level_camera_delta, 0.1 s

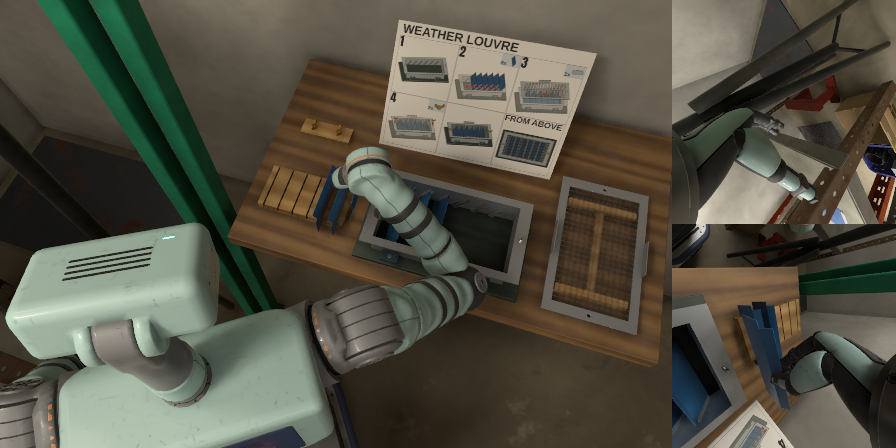R 6 947 582, 42 77 48, -91 35 22, 0, tips 13 35 103, 17 43 105, 4 43 104. L -515 1230 378, -58 49 -65, 51 -40 -76, 81, tips 13 10 103, 18 -89 104, 3 -90 105. Base. Camera 1968, -4 89 45, 100 5 0

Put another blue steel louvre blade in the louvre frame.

R549501485502498508501t504527485i499481490m500491495 L500500500t500500500i500500500m500500500 B500500500
